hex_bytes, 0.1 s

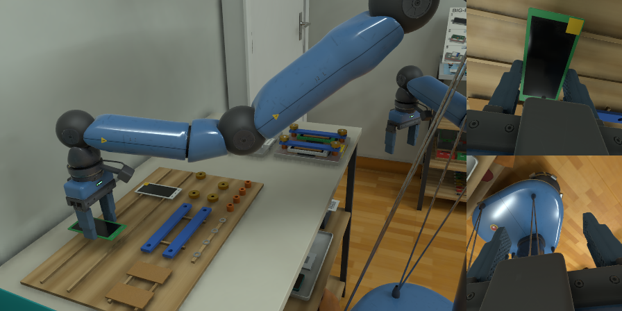R 512 577 1193, 0 100 0, 87 0 50, 94. L -320 499 719, 0 100 0, 39 0 92, 54. Base. Camera 567, -3 44 90, 100 6 0

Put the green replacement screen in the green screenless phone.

8008008008008008000007DA9327D080280580E7B1800800800
